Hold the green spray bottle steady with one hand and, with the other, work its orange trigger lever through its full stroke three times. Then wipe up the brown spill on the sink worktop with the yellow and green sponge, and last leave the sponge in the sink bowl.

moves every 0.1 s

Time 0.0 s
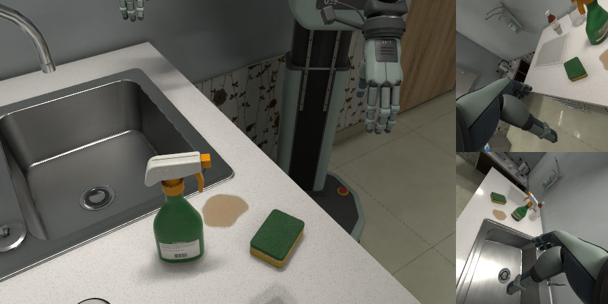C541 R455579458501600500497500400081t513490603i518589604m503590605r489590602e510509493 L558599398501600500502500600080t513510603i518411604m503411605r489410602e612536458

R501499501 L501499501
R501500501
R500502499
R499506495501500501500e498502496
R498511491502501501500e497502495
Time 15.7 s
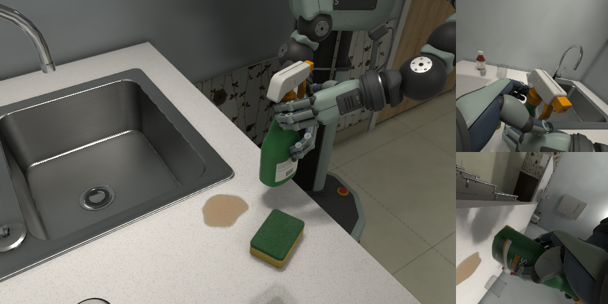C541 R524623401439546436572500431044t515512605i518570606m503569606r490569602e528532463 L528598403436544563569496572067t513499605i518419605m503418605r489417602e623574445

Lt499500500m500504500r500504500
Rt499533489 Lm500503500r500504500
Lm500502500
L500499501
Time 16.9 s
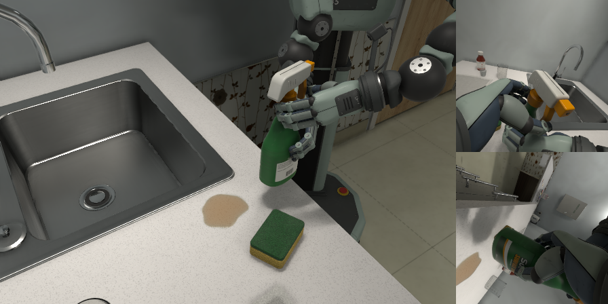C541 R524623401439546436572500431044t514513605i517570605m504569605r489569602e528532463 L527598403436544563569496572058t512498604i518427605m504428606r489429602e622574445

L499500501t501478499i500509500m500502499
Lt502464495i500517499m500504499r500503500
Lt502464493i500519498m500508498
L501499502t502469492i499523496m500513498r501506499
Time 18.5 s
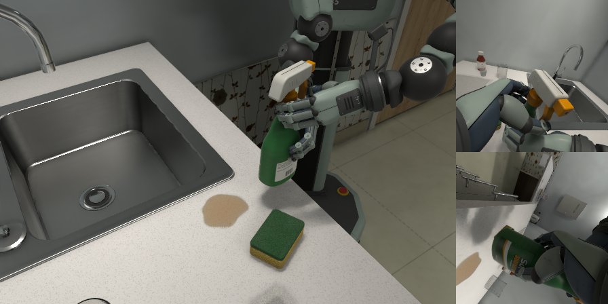C541 R524623401439546436572500431044t513512605i518569605m504569605r490569602e528532463 L528598403436544563569496573057t511496604i517426605m504426605r490427602e623574445

Lt502503500i501493500m500492500r500491500
Lt502504500r500495500
Lt500502500i501500500m499500500r500501500
Li500503500m500503500r500504500
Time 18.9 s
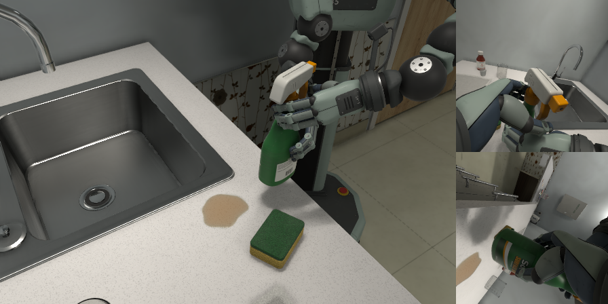C541 R524623401439546436572500431045t512512604i518569605m504570605r490570602e528532463 L528598403436544563569496572068t513499604i518419605m503418605r490419602e623574445

Lt500498500i500502500m500502500r500502500
L500499502t500494500i500504500m500504500r500504500
L499499501t500490500i500507500m500507500r500506500
Lt500489500i500510500m500510500r500510500
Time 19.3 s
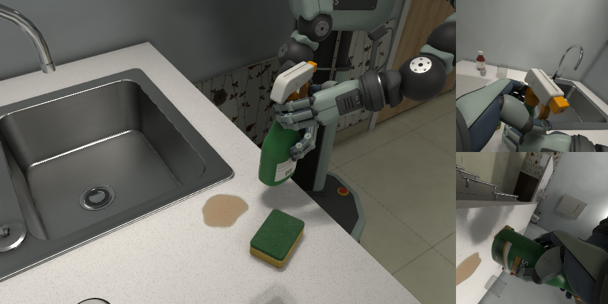C541 R524623401439546436572500431045t512512604i518569605m504570605r490570602e528532463 L527598403436544563569496572059t513495604i518424605m503423605r490423602e623574445

L499499501t500501500i500507500m500511500r500501500
L499499501t500493500i500503500m500501500r500501500
L500499501t502479498i500507500m500502500r500502500
Rt500533490 Lt503464493i499513499m500504499r500505500
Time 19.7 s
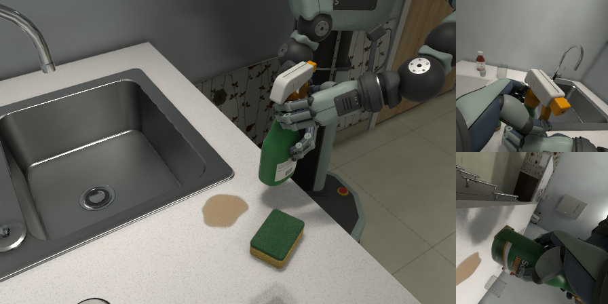C541 R524623401439546436572500431045t511512604i518569605m504570605r490570602e528532463 L527598403436544563569496572055t513494604i518427605m503426605r490425602e621574445

Lt503465493i499517499m500508499
Lt503470492i499522497m500514498r500507500
L501499502t503475492i499523496m500516497r500508500
Rt502533490r500494499 Lt504474491i499524495m500516497r500508500
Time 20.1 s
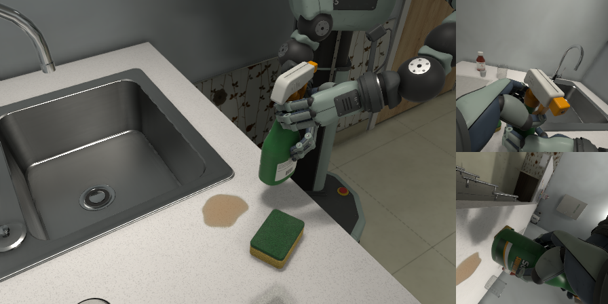C541 R524623401439546436572500431045t511512604i518569605m504570605r490570603e528532463 L527598402436544563569496572039t512482604i518431605m503429605r489427602e621574445

Lr500508499
Lt504478494i500516497m500510498r500506500
Lt501492499i500504500m500503500r500501500
L502499504t500499500i500498500m500499500r500499500
